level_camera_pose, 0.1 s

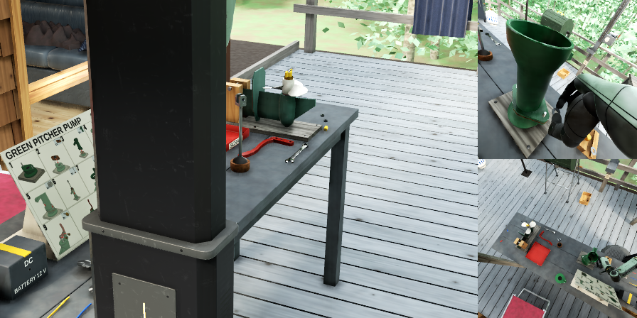R -188 857 1879, 2 97 24, 100 0 -8, 4, tips 22 39 129, 24 72 130, 8 53 79, -13 51 70. Base. Camera 1761, 0 38 92, 100 -1 0
R453714720502597524600500492004t500500500i500500500m500500500r500500500 B500500500

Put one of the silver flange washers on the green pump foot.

R453716724502597524600500494000t500504498i501496498
